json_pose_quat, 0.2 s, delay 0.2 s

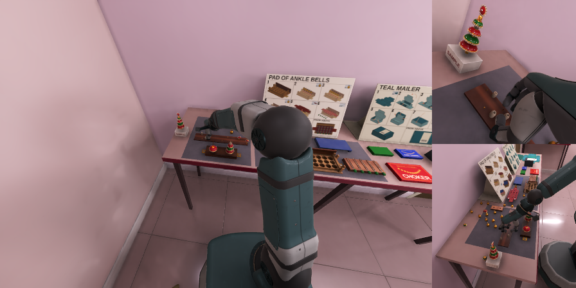R 626 226 31, 4 15 -99, 98 18 6, 9, tips 17 28 106, 18 62 107, 6 43 73. Base. Camera 21 173 579, 70 0 -72, 0 -100 0
{"arm": {"position": [0.626, 0.226, 0.031], "rotation": [0.032, -0.638, -0.766, -0.069], "gripper": 0.009, "thumb": [0.017, 0.028, 0.106], "index": [0.018, 0.062, 0.107], "middle": [0.006, 0.043, 0.073]}, "base": [0.000, 0.000, 0.000]}

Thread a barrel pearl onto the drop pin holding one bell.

{"arm": {"position": [0.625, 0.226, 0.027], "rotation": [0.031, -0.638, -0.766, -0.070], "gripper": 0.008, "thumb": [0.018, 0.030, 0.107], "index": [0.018, 0.063, 0.107], "middle": [0.006, 0.043, 0.075]}}
